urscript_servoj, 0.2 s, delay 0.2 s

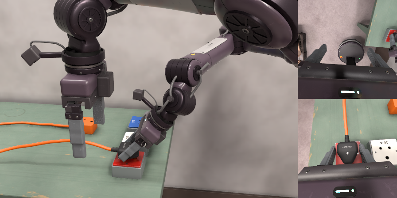R joints 80 55 -91 117 -57 -46 138, 555 -179 68, 68 0 -73, 0 -100 0, 62. L joints 133 12 -125 71 -84 47 138, 555 118 284, 0 0 -100, 0 -100 0, 110. Torso joints 676. Camera 368 669 603, 13 -90 -40, -99 -14 -1
servoj([1.3895, 0.9521, -1.5942, 2.0412, -0.9865, -0.8004, 2.4081]) # right
rq_move(111) # right
servoj([2.3227, 0.2062, -2.1780, 1.2406, -1.4697, 0.8162, 2.4142]) # left
rq_move(0) # left
set_torso([0.676])

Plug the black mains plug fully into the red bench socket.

servoj([1.4542, 0.9619, -1.5610, 2.1018, -1.1276, -0.7526, 2.5257]) # right
servoj([2.3210, 0.2077, -2.1765, 1.2435, -1.4674, 0.8134, 2.4175]) # left
set_torso([0.677])
